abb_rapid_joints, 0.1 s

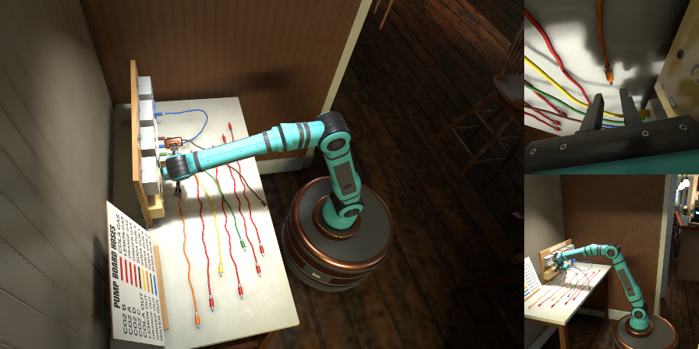R joints 5 21 86 -31 73 94, 850 -184 70, 0 -50 -87, 100 -1 0, 27. Camera 908 648 1229, -28 -52 -81, -94 31 12
MoveAbsJ [5.2,20.5,85.9,-31.3,73.2,94.3], vmax, fine, tool0;
g_MoveTo 26.9;

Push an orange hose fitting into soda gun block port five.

MoveAbsJ [4.9,20.6,86.4,-32.9,73.0,95.4], vmax, fine, tool0;
